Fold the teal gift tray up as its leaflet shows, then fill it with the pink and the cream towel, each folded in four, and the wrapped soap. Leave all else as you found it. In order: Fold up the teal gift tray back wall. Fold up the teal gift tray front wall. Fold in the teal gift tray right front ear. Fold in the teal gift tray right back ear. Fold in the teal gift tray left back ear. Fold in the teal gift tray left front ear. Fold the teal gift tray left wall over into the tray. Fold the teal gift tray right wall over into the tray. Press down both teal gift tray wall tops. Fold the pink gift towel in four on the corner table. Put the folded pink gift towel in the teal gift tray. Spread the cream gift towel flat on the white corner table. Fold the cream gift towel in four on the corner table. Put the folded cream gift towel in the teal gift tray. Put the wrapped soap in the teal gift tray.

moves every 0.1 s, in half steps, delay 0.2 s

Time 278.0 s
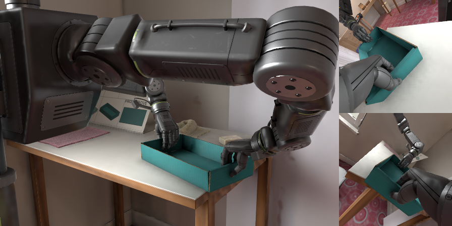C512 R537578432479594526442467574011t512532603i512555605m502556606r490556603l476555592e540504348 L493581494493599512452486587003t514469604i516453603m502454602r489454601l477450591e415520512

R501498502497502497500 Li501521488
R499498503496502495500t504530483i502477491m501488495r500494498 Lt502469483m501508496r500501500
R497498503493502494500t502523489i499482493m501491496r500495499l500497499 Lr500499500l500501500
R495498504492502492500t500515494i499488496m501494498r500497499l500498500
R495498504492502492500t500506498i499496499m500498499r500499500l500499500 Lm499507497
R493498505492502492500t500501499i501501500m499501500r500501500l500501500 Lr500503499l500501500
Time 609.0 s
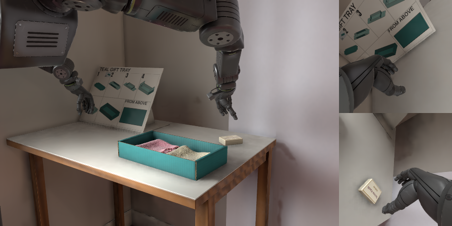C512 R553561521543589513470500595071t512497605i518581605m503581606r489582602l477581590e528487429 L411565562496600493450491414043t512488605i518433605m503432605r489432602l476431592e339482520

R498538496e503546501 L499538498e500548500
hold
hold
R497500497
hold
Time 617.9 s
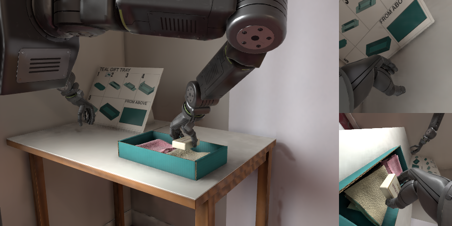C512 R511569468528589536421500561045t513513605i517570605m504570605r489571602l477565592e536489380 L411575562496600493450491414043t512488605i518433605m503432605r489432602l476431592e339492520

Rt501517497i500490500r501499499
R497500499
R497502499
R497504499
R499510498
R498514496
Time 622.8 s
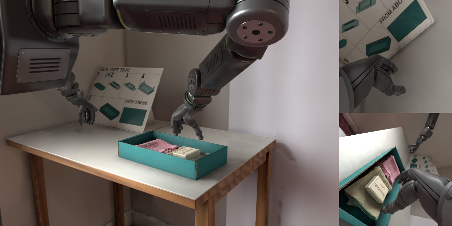C512 R513561466527591533423500564073t512496605i518583605m503582605r489583602l477582589e535486375 L411575562496600493450491414043t512488605i518433605m503432605r489432602l476431592e339492520

R522454475496506506500i500501500
R523458472494506507500i500501500m500502500r500502500
R526458469
R528460466493504505500t501499500i500501500m500502500l500501499
R532460464493506505500
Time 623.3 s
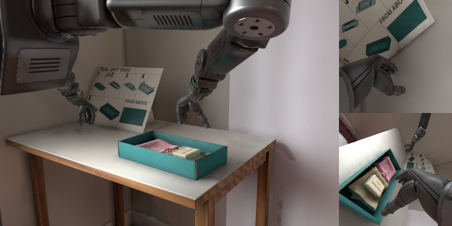C512 R516553462525592529425500567079t512493604i518585605m503585605r489585603l477585588e532484366 L411575562496600493450491414043t512488605i518433605m503432605r489432602l476431592e339492520

R534462463493506505500t500498500i500501500r500501500l500502499
R537464460493506505500m500501500
R539466459495506504500t500498500i500501500m500502500r500502500l499503498
R541470455495506504500
R545472454495506504500t500499500i500502500r500502500
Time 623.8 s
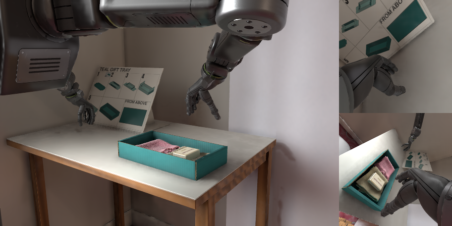C512 R522545455523594524428500569081t513492604i518587605m503587605r489587603l477585587e528484358 L411575562496600493450491414043t512488605i518433605m503432605r489432602l476431592e339492520

R545476454493506505500l499503499
R543480455493506505500t500499500m500501500
R537484460
R531488467497504503500
R524492474
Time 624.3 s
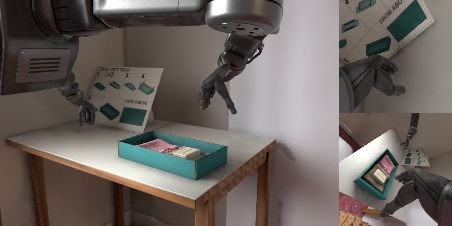C512 R532539445520596520431500572081t513490603i518587605m503589605r489590602l476587586e524485351 L411575562496600493450491414043t512488605i518433605m503432605r489432602l476431592e339492520

R516494482498502501500
R509496490498502501500
hold
hold
hold
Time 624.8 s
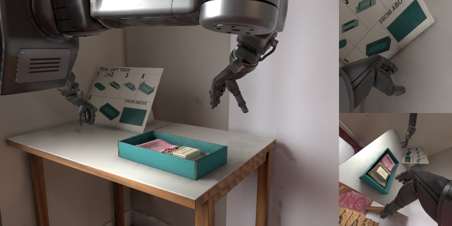C512 R537537441519597518432500574081t513489603i518587605m503589606r489590602l476588586e522485348 L411575562496600493450491414043t512488605i518433605m503432605r489432602l476431592e339492520

hold
hold
hold
R496500500
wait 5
R500498500
hold
hold
hold
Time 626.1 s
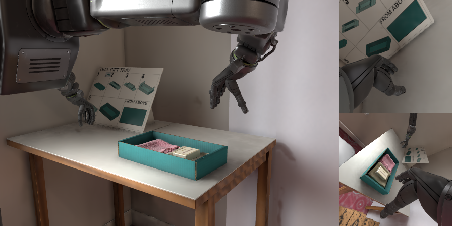C512 R537538441519597517433500574081t513489603i518587605m503589606r489590602l476588586e522485348 L411575562496600493450491414043t512488605i518433605m503432605r489432602l476431592e339492520

hold
hold
hold
hold
hold
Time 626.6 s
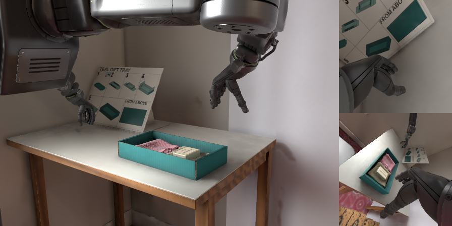C512 R537537441519597517433500574081t513489603i518587605m503589606r489590602l476588586e522485349 L411575562496600493450491414043t512488605i518433605m503432605r489432602l476431592e339492520

hold
hold
hold
hold
hold
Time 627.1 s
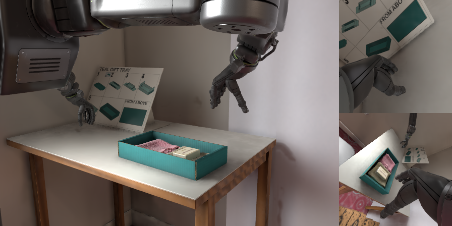C512 R537537441519597517433500574081t513489603i518587605m503589606r489590602l476588586e522485349 L411575562496600493450491414043t512488605i518433605m503432605r489432602l476431592e339492520

done
